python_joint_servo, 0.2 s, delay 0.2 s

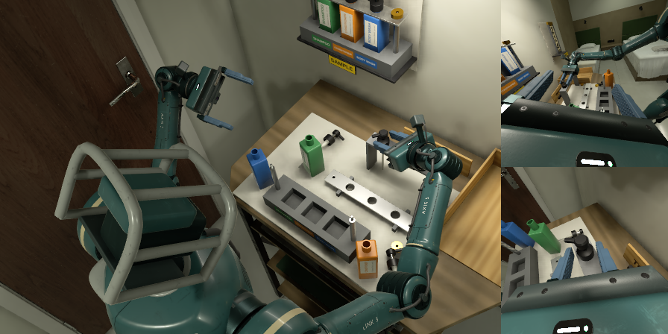R joints 59 15 -37 54 -88 66 -61, 653 -34 164, 24 85 -46, 96 -28 -1, 42. L joints 31 28 20 102 -70 97 -64, 441 244 340, 19 -98 -7, -90 -15 -40, 110. Torso joints 406. Base. Camera -20 -464 1203, 32 51 -80, 66 -72 -20
right.servo_j([1.028, 0.262, -0.654, 0.945, -1.531, 1.147, -1.067])
right.gripper.move(0.042)
left.servo_j([0.538, 0.480, 0.348, 1.789, -1.214, 1.698, -1.114])
left.gripper.move(0.110)
torso.move(0.406)
base.move(0.000, 0.000, 0.000)

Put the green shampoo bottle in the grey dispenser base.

right.servo_j([1.010, 0.379, -0.670, 1.245, -1.567, 1.160, -0.810])
right.gripper.move(0.072)
